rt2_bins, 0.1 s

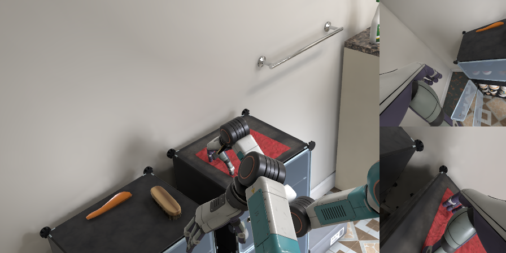R 528 -608 18, -13 -10 -99, 66 -75 -1, 90, tips 17 -7 122, 21 98 121, 4 98 123, -13 99 120, -28 97 101. L 520 -33 248, 0 0 -100, -100 0 0, 93, tips 15 10 122, 21 -103 119, 4 -105 123, -13 -106 119, -28 -102 98. Camera 446 761 1057, 11 -84 -54, -99 -6 -10

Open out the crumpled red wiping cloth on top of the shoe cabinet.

0 130 125 135 131 125 133 6 126 131 128 128 128 128 128 128 128 128 128 128 128 128 128 128 128 128 128 128 128 0 128 128 128 128 128 128 128 128 128 128 128 128 128 128 128
